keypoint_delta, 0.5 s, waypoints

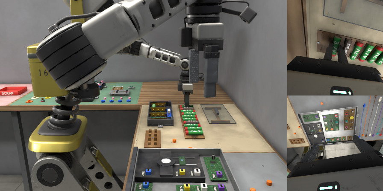R 114 134 547, 0 100 0, 7 0 -100, 110. L 201 424 1288, 0 100 1, -6 1 -100, 17. Base. Camera 449, -1 27 96, 100 3 0

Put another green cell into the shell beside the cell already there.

R500500500 L496476501500500515498501481 B500500500
